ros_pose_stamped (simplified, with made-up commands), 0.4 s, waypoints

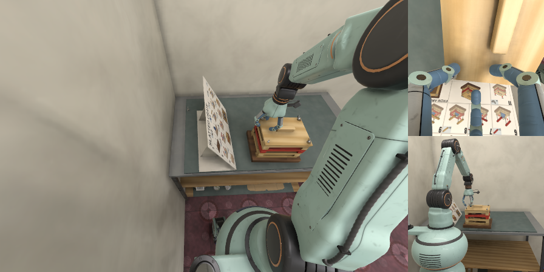R 442 -106 194, 1 0 -100, -89 45 -1, 53, tips 0 -37 147, 28 16 146, -29 17 146. Base. Camera 38 205 737, 54 -3 -84, -5 -100 0
pose: {position: {x: 0.4420, y: -0.1060, z: 0.1940}, orientation: {x: -0.525, y: 0.851, z: -0.001, w: 0.003}}
gripper: {position: 0.0527}
thumb: {thumb_x: 0.0000, thumb_y: -0.0373, thumb_z: 0.1475}
index: {index_x: 0.0285, index_y: 0.0163, index_z: 0.1464}
middle: {middle_x: -0.0285, middle_y: 0.0165, middle_z: 0.1464}
base: {forward: 0.0000, left: 0.0000, turn_left: 0.000}

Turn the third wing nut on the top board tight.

pose: {position: {x: 0.4470, y: -0.0765, z: 0.1943}, orientation: {x: -0.524, y: 0.852, z: -0.001, w: 0.001}}
gripper: {position: 0.0500}
thumb: {thumb_x: 0.0000, thumb_y: -0.0327, thumb_z: 0.1467}
index: {index_x: 0.0286, index_y: 0.0163, index_z: 0.1463}
middle: {middle_x: -0.0283, middle_y: 0.0164, middle_z: 0.1464}
base: {forward: 0.0000, left: 0.0001, turn_left: 0.000}
